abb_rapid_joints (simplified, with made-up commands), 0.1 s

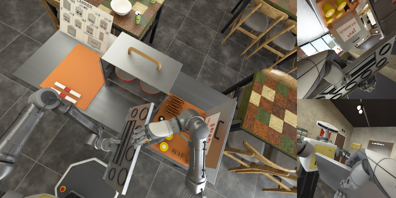R joints 66 48 -25 88 156 -103 -33, 493 -145 426, -62 25 -74, -36 75 56, 40, tips 14 23 134, 25 79 136, 6 79 135, -12 79 131. L joints 73 33 -113 102 -94 -75 -16, 471 -73 292, 15 -32 94, -26 90 35, 0, tips 17 -42 131, 24 -57 135, 5 -57 134, -11 -55 130. Torso joints 749. Base. Camera 430 -89 1077, 37 2 -93, 48 -86 17
T_ROB_R: MoveAbsJ [65.6,47.8,-24.6,88.1,155.7,-103.0,-32.9], v10, fine, tool0;
T_ROB_R: g_MoveTo 39.8;
T_ROB_R: Set_thumb [14.0,22.9,134.0];
T_ROB_R: Set_index [24.6,79.0,135.8];
T_ROB_R: Set_middle [6.0,78.7,135.3];
T_ROB_R: Set_ring [-11.7,79.0,131.3];
T_ROB_L: MoveAbsJ [73.2,33.3,-112.5,102.5,-94.2,-74.9,-16.1], v10, fine, tool0;
T_ROB_L: g_MoveTo 0.0;
T_ROB_L: Set_thumb [17.4,-42.3,131.4];
T_ROB_L: Set_index [23.7,-57.4,134.7];
T_ROB_L: Set_middle [5.4,-56.6,133.9];
T_ROB_L: Set_ring [-11.5,-54.6,130.1];
Set_torso [749.5];
Set_base [0.0,0.0,0.0];

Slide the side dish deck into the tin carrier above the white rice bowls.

T_ROB_R: MoveAbsJ [67.4,48.7,-23.4,86.0,157.5,-104.9,-31.4], v150, fine, tool0;
T_ROB_R: g_MoveTo 38.5;
T_ROB_R: Set_thumb [14.0,23.3,134.0];
T_ROB_R: Set_index [24.8,75.9,135.4];
T_ROB_R: Set_middle [5.6,78.7,135.2];
T_ROB_R: Set_ring [-11.5,78.8,131.3];
T_ROB_L: MoveAbsJ [72.6,36.6,-112.3,108.2,-87.3,-71.3,-26.7], v300, fine, tool0;
T_ROB_L: Set_thumb [12.5,-69.4,118.4];
T_ROB_L: Set_index [19.8,-32.9,121.7];
T_ROB_L: Set_middle [5.7,-46.8,128.4];
T_ROB_L: Set_ring [-10.6,-47.4,127.3];
